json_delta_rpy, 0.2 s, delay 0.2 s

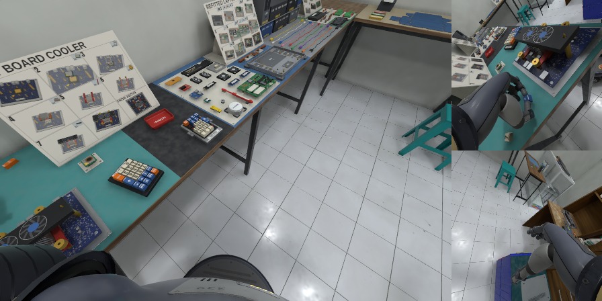R 109 -700 1008, 0 0 -100, 53 -85 0, 96, tips 15 -12 123, 21 106 124, 4 106 125, -13 107 122, -28 104 102. L 139 641 877, 0 0 -100, -64 77 0, 4, tips 18 -32 106, 19 -60 108, 7 -43 67, -10 -40 59, -21 -40 54. Base. Camera 124 12 1337, 61 10 -78, 16 -99 0

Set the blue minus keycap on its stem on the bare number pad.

{"left": {"position": {"x": 38.5, "y": -33.9, "z": 4.8}, "rotation": {"roll": 0.1, "pitch": 0.0, "yaw": 1.3}, "grip": 0.00, "middle": {"middle_x": 0.0, "middle_y": -1.0, "middle_z": -0.5}, "ring": {"ring_x": -1.0, "ring_y": -0.7, "ring_z": -0.8}, "little": {"little_x": -0.2, "little_y": -0.9, "little_z": -0.6}}}
